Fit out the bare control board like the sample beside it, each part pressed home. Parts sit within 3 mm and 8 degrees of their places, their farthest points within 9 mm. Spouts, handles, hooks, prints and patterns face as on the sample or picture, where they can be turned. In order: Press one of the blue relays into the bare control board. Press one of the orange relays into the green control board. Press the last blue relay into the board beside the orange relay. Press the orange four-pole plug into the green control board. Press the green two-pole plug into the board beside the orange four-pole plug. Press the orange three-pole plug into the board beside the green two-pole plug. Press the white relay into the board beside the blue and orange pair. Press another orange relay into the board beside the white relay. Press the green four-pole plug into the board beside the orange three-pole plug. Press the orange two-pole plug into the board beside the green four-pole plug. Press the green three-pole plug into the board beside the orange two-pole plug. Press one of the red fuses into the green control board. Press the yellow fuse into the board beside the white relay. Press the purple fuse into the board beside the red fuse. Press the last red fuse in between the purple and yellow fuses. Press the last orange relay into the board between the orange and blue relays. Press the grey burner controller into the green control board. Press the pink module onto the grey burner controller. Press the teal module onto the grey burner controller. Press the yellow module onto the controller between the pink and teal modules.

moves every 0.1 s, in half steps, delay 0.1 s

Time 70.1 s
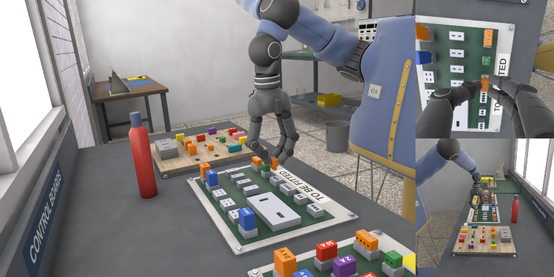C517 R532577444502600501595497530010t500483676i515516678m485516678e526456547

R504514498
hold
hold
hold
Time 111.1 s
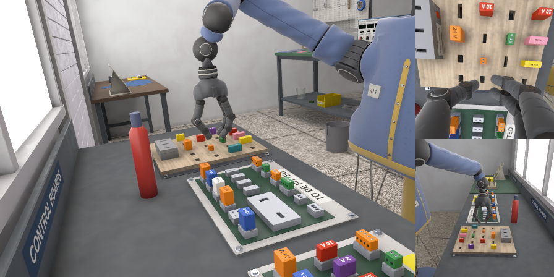C517 R495574505501600499595499531022t500477676i515522678m485521678e531456603

R476506544500500503500
R488508524
R497508508
R503504500
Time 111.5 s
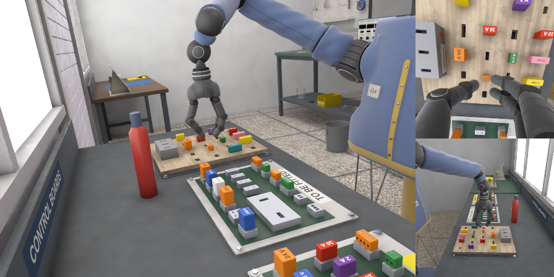C517 R491576514500600499595500531022t500477676i515522678m485521678e532459611

R501500498502500501500
hold
hold
R504510498e496504495
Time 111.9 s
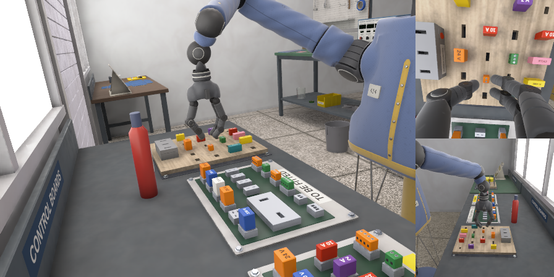C517 R490577514500600500595500531022t500477676i515522678m485521678e532459611

R505524496
R504534498
R503534500
R503526500
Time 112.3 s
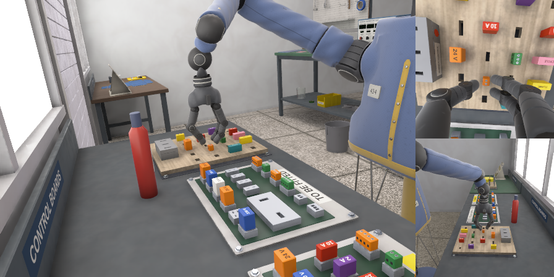C517 R491582514500600500595500531022t500477676i515522678m485521678e530461610

R504516498
R504508498
hold
hold
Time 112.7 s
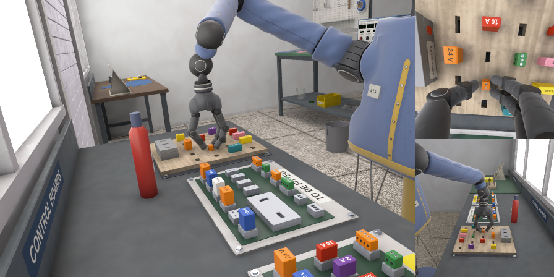C517 R491586514500600500595500531022t500477676i515522678m485521678e529464610

hold
Rt500505500i500496501m500495500
hold
Rt500505500i500496500m500494500
Rt500505500i500494500m500494500
Rt500499500i500494500m500499500
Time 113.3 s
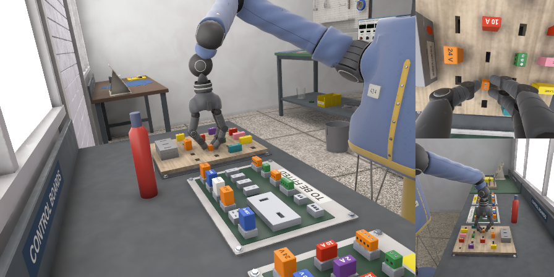C517 R491586514500600500595500531014t500482677i515518678m485518679e528464610

Rt500501500i500499500m500498499
Rt500511496i500493497m500490496
Rt500521490i500487493m500483493
Ri500486493
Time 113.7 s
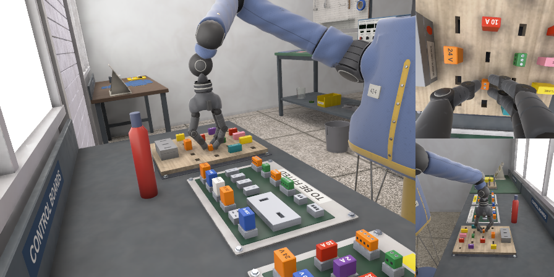C517 R491586514500600500595500531011t500482677i515516679m485516678e528464610

Rt500519491i500486494m500483493
R501494498t500518492
R501486498
R504476498m500482493
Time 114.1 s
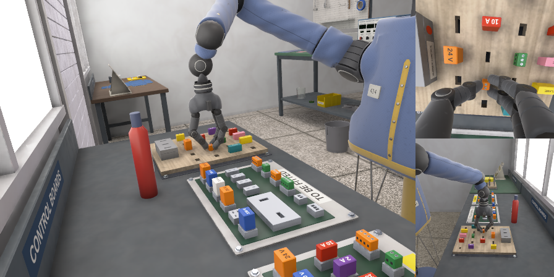C517 R491586514500600500595500531008t500485676i515515678m485516678e528464610

R504468498t500520491i500483494m500480492
R503462500t500523489i500481492m500478491e513482499
R501456498t500518492i500485494m500482493
R509456487i500486494m500483493
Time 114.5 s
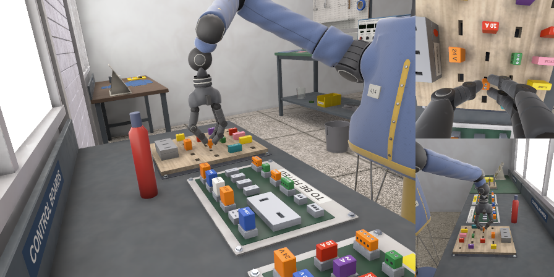C517 R491580514500600500595500531008t500485676i515515678m485516678e531461610

R520466465
R533480438
R544490416501500498500e485488434
R552496405e483488423
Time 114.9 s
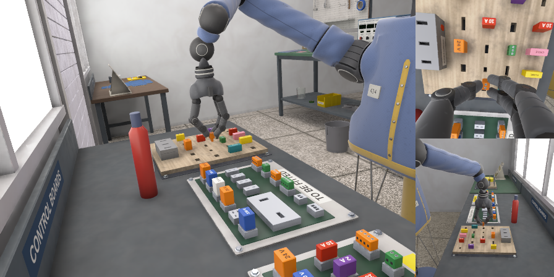C517 R494574507500600500595500531008t500485676i515515678m485516678e531457605

R555498400e481492419
R554500401t500519492i500485494m500482493e482498421
R553498403e484500421
R554498401500500497500m500482492e487502418
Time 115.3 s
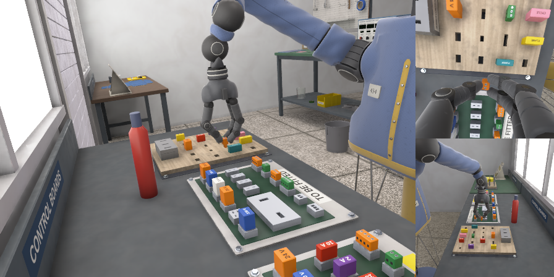C517 R504574487500600501595500531008t500485676i515515678m485516678e528454588

R554498401t500519491e489502414
R554498401t500518492i500486494m500483493e492504414
R554498401t500519491i500485493m500482492e495504413
R554498401t500518492i500486494m500483493e496504412
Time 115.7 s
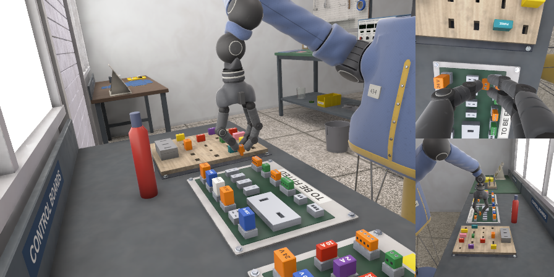C517 R515574467501600501595498531008t500485676i515515678m485516678e527453569

R551498402t500519491i500485493m500482492e498506411
R551498402498500499500t500518492i500486494m500482493e502508409
R553500403t500519491i500485494m500482492e507510410
R556498402t500518492i500486494m500482493e510510409
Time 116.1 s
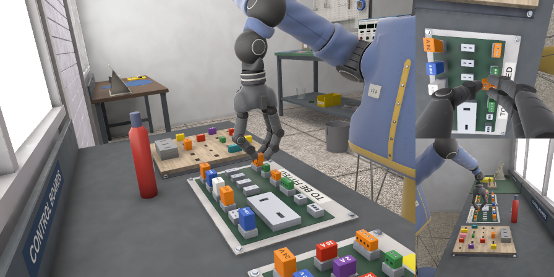C517 R525574446501600501595498531008t500485676i515515678m485515678e527453550

R554498401498500499500m500483493e514512407
R551502406e516514411
R547510416501500498500
R536520435t500520491i500484494m500481492
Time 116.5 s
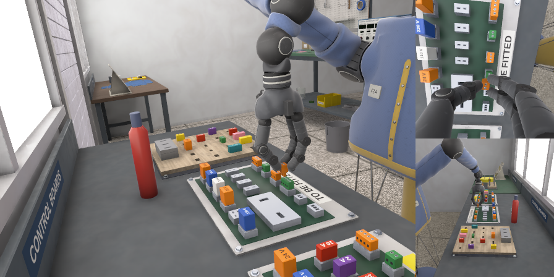C517 R536574426502600501595498530008t500485676i515515678m485516678e531455530

R522530462t500518492i500486494m500483493
R510532485t500519491i500485494m500482492
R505520496t500518492i500486494m500483493
R503508500497500500500
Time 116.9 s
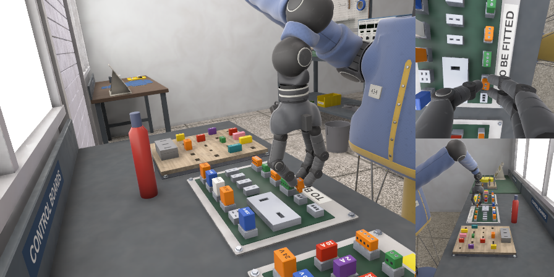C517 R541580417503600502595497531008t500485676i515515678m485516678e531459520

hold
hold
hold
R503498500497492500500
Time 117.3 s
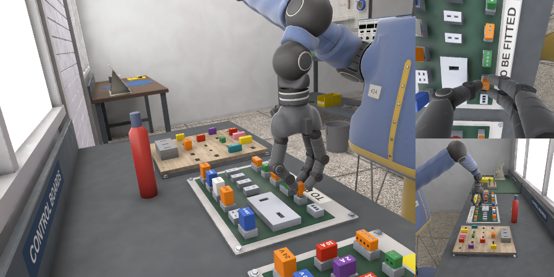C517 R541581416503600501595497531008t500485676i515515678m485516678e531460520

R504498501496486502500
R504500501496490502500
hold
R501502498
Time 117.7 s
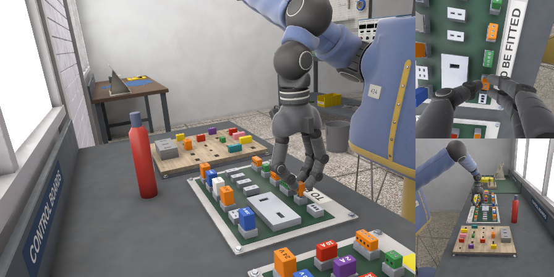C517 R541581417502600499593499537008t500485676i515515678m485516678e530460521

R501502498
R503504500
R503506500
R503508500
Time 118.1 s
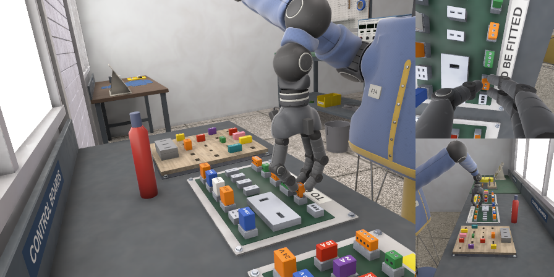C517 R541582417502600499593499537008t500485676i515515678m485516678e530460522

R503508500t500519491i500485493m500481492
R503506500t500522490i500483493m500479491
Rt500524488i500481492m500477490
Rt500525487i500480491m500476489
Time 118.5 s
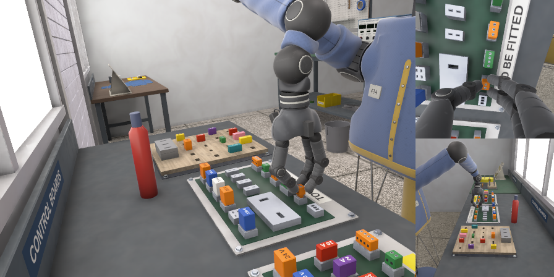C517 R541583417502600499593499537008t500485676i515514678m485515678e529461521

hold
R503504500
R503512500
R503520500
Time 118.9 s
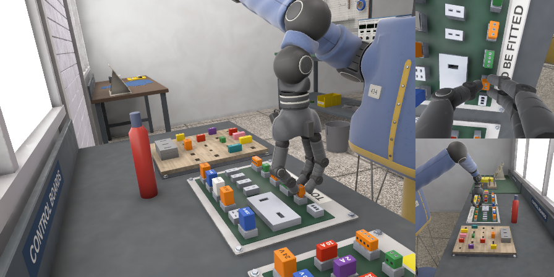C517 R541583417502600499593499537007t500485675i515514678m485515678e529461521

R501524498
R501524498
R503522500m500477490
Re499508492
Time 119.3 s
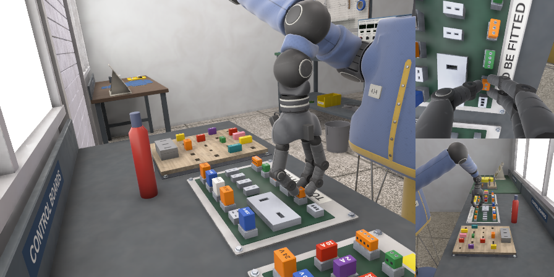C517 R541585416502600498593499537007t500486675i515514677m485515678e528462521

R503516500
R503510500
R503506500
R503500500
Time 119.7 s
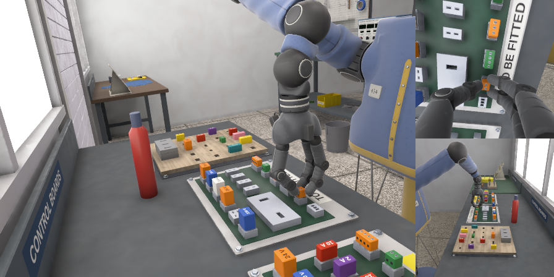C517 R541585416502600499593498537007t500485675i515514677m485515678e529462521

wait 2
R503498500t500519491i500485494m500483493
R503496500t500507497i500495498m500494498
Rt500499500i500501500m500501500
Rt500498500i500502500m500502500
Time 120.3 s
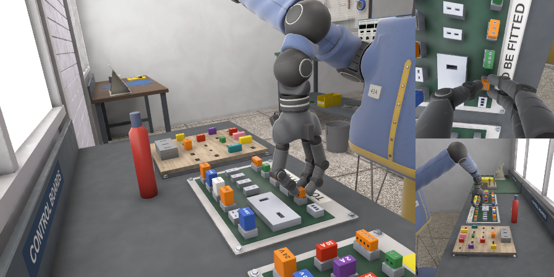C517 R541585417502600499593498537008t500485675i515515678m485516678e529461521

Rt500497500i500503500m500503500
R501496498t500497500i500503500m500503500
R501488498i500503500m500503500
R502478501t500499500
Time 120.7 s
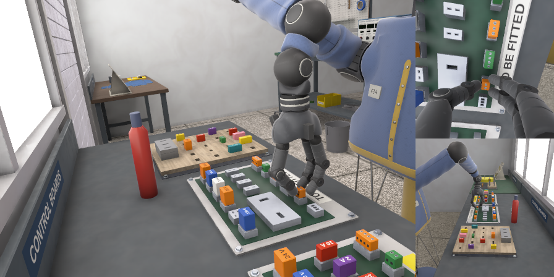C517 R541584417502600499593499537015t500481676i515518678m485519678e529461521

R497466515
R492460533t500499500i500502500m500501500
R481468565t500498501
R472480590502502501500t500497501e487482586
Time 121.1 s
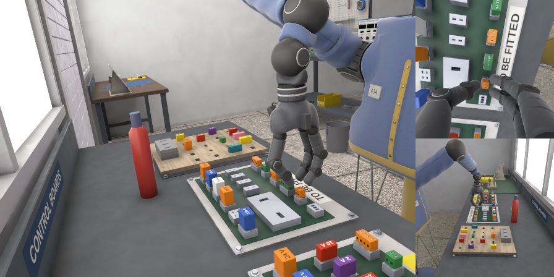C517 R540578420502600499593499537018t500480676i515520678m485521678e530458526

R465492602i500501500e484488593
R466496605e483494598
R467498604e485498599
R468498602502502501500e489498597
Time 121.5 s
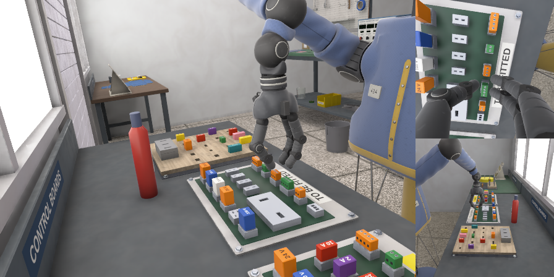C517 R533576440501600499593499536022t500477676i515521678m485521678e527455545

R469498600e493500595
R468498602502502501500e497502598
R467498604503502500500e500504598
R468496602503502500500e504504596
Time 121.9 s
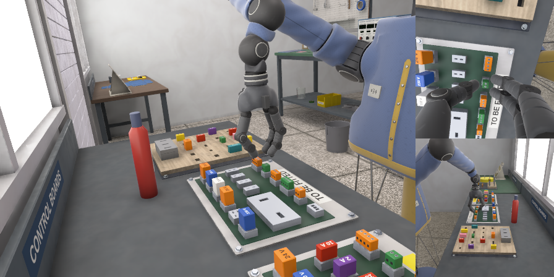C517 R526576462501600498594500535022t500477676i515521678m485521678e526454567

R466498601e507506595
R466498601502502501500e510508597
R468498602e514510595
R468496602502502501500e517510595
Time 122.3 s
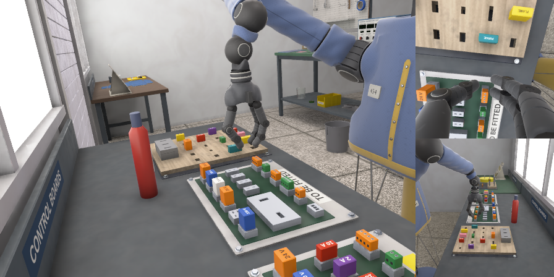C517 R519576484501600499594499534022t500477676i515522678m485521678e528455588

R468496602e520512594
R465496602502502501500e523514594
R468498602e525518590
R469498600503502502500e528518585
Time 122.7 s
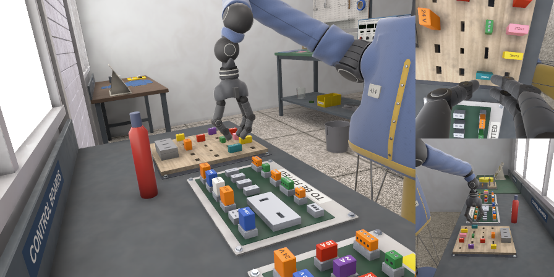C517 R511576506501600499595500533022t500477676i515522678m485521678e532457609

R470496596e527520580
R472498585502502501500e524520570
R479502566e519516553
R487508547502502501500
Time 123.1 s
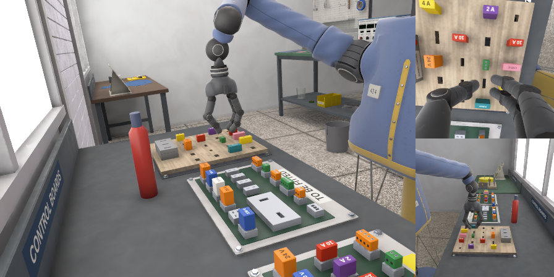C517 R505576526500600499595500532022t500477676i515522678m485521678e539461626

R494508525
R499506509
R500504500
hold
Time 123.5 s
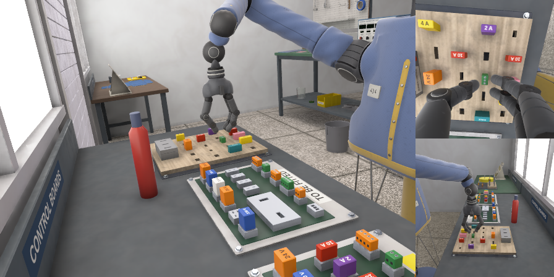C517 R503578533500600499595500531022t500477676i515522678m485521678e540463632

hold
hold
hold
R504496498
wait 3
R505508496
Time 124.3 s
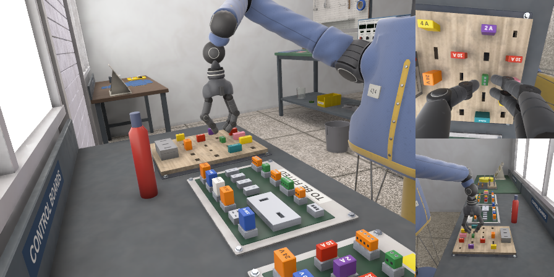C517 R502578533500600500595500531022t500477676i515522678m485521678e540463631

R505520496
R502528497
R501526498
R502518497
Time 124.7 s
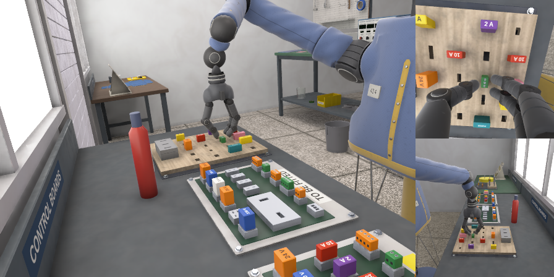C517 R503583533500600500595500531022t500477676i515522678m485521678e538465631

R504512498
hold
R503502500
hold
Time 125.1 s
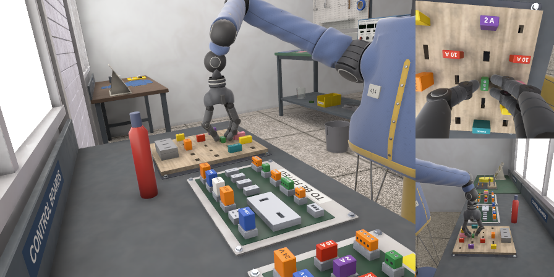C517 R503586533500600500595500531022t500477676i515522678m485521678e537467631

hold
hold
Rt500505500i500496500m500494499
hold
Rt500505500i500496500m500494500
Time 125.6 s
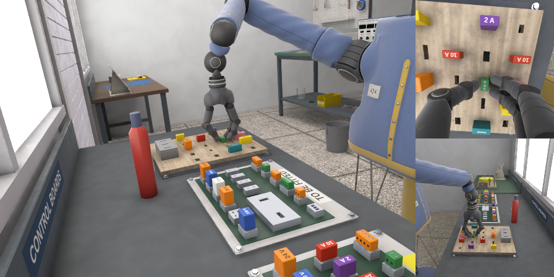C517 R503586533500600500595500531018t500480677i515520678m485519678e537467631

Rt500500501i500495500m500499500
Rt500505498i500497499m500497499
Rt500516493i500489496m500489495
Rt500525487i500483492m500482492
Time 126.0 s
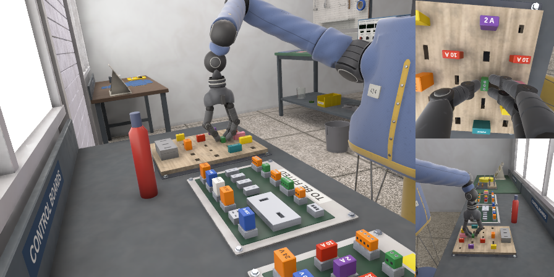C517 R503586533500600500595500531013t500481677i515517678m485517678e537467631

Rt500526487i500480491m500479491
R502492497i500480491
R502484497
R503476500
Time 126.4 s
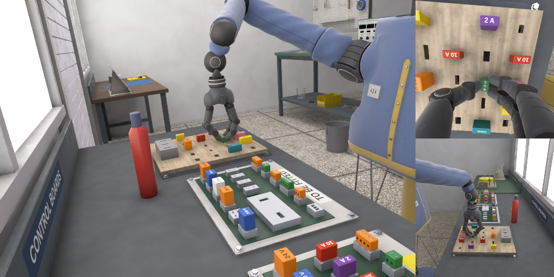C517 R503585533500600500595500531011t500484675i515517677m485516678e537467631

R503470500e511484498
R504462498e514480498
R502456497
R508458486
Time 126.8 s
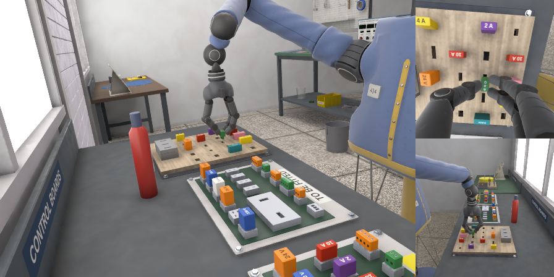C517 R503579533500600500595501531011t500483675i515517677m485516678e539464631

R515468464501500498500
R524478434
R532490408e472480425
R537496394e468480412
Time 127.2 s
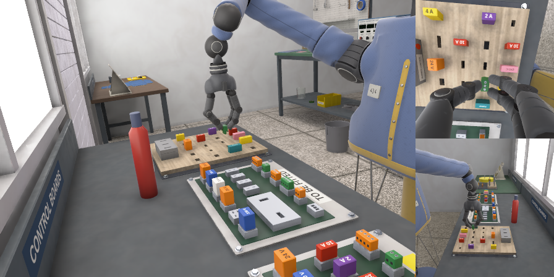C517 R506573523500600500595500531011t500483675i515517677m485516678e539460625

R539498391e468486409
R539498391e470490411
R540498394498500499500e472494410
R538498393e475496407
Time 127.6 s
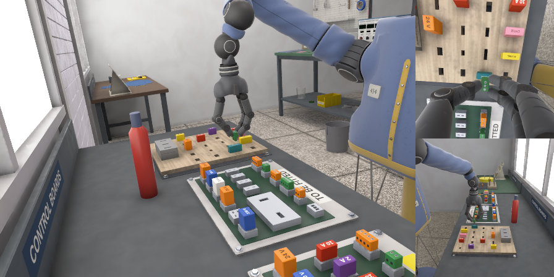C517 R513573501500600501595500531011t500484675i515517677m485516678e533455605

R538498393e479496405
R539498391498500499500e481498404
R539498391e484502404
R538498393e487504403
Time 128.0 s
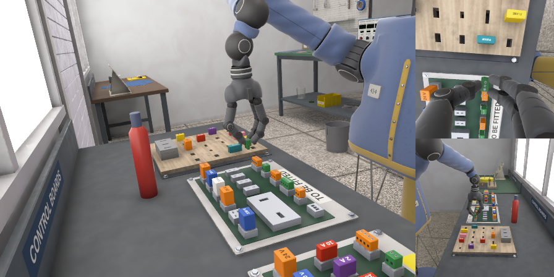C517 R521574478501600501595499531011t500484675i515517677m485516678e528453584

R538498393498500499500e491504401
R541498392e495504399
R539500391e499506400
R539498391
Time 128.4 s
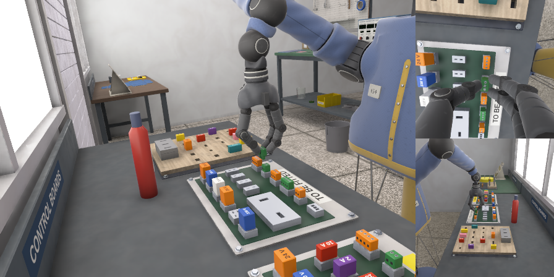C517 R528573456502600501595498531011t500484675i515517677m485516678e527452562

R539498391498500499500
R539498391
R538500393e518510398
R539498391500500500500e523508397
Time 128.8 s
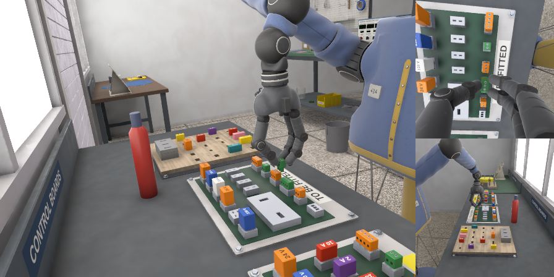C517 R536574433502600501595497530011t500484675i515517677m485516678e529454540

R539498391e526512396
R538502397e525518405
R534512409e522522416
R526520431498500499500e514524434
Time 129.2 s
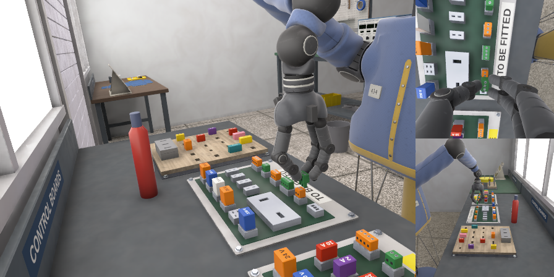C517 R543574411503600502595497530011t500484675i515517677m485516678e535455518

R517530458
R507530483
R502520497
hold
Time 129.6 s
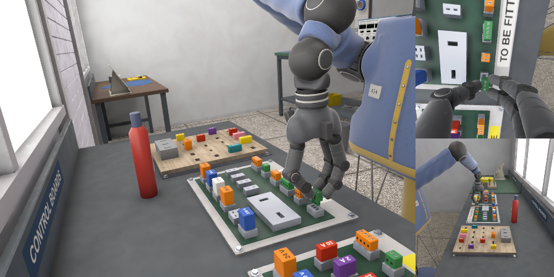C517 R546580403503600502595496530011t500484675i515517677m485516678e537460507

R502500501i500480491m500479490
hold
R502500501
hold
hold
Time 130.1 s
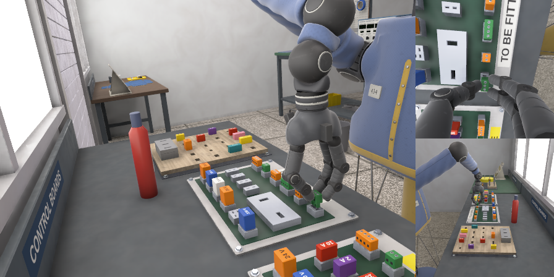C517 R546581403503600501595497530010t500483675i515517677m485516677e536461507

hold
R502498501
hold
R502498501
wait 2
R502500501500496500500
R502502501500494500500
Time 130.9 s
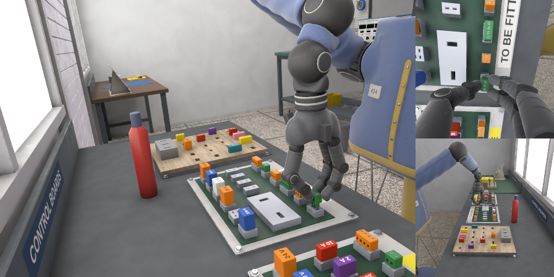C517 R545581403503600501595497530010t500483675i515517677m485516677e536461508

hold
R503502500
R503504500
R503506500
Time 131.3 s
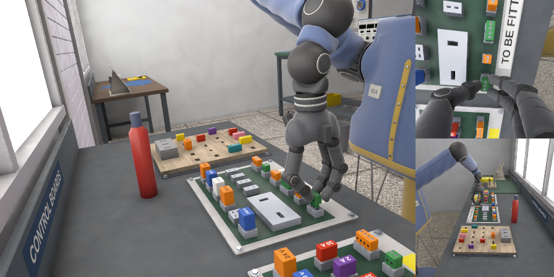C517 R545582403503600501594497533010t500483675i515517677m485516677e536461508

R503506500
R502508501
R502508501
hold
